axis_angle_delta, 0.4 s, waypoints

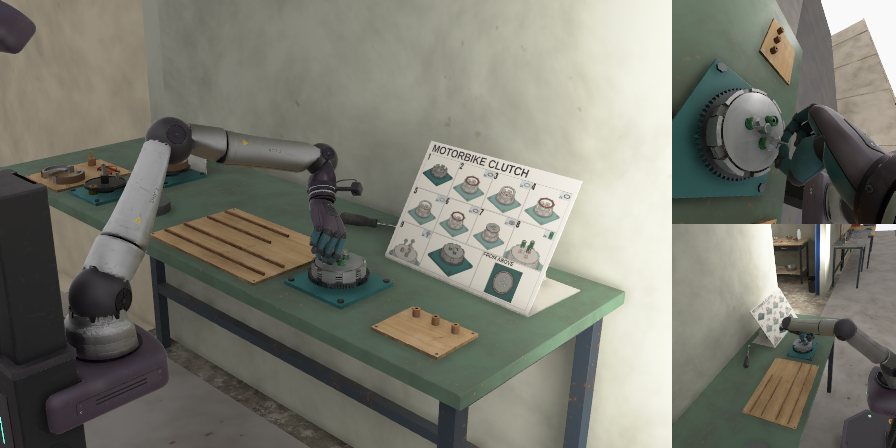R 528 -117 56, -37 10 -92, -26 -97 0, 0, tips 17 36 106, 19 52 108, 7 44 65, -10 41 58, -21 41 52. Base. Camera -635 -1314 787, 66 66 -36, 70 -71 0

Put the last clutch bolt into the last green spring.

position: -0.2 0.1 1.5; gripper: 0.0; thumb: 0.1 0.4 -0.2; index: 0.1 -0.4 -0.2; middle: 0.0 0.1 -0.1; ring: -0.1 0.3 -0.2; little: 0.0 0.1 -0.1
base: 0.0 0.0 0.0
